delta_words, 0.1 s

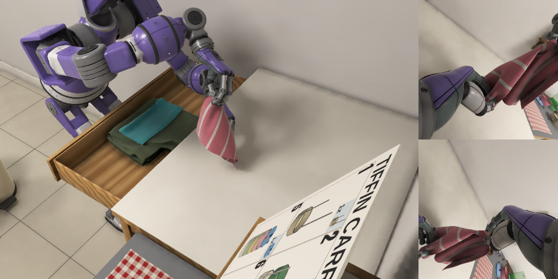R -1 667 876, -19 83 -52, 86 -11 -50, 0, tips 17 46 121, 21 60 125, 3 59 124, -13 55 122. L -13 835 913, -46 32 -83, -89 -20 42, 16, tips 16 -36 122, 21 -63 123, 4 -69 124, -13 -68 122. Base. Camera 1744, -2 68 73, 100 3 0

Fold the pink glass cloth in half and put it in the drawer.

R right 0 tipaway 0t502519490i500484494m501493497r500500500 L left 2 down 2 near 2 tipaway 0 close 16t502482493i499511497m500508499r500504500 B500500500
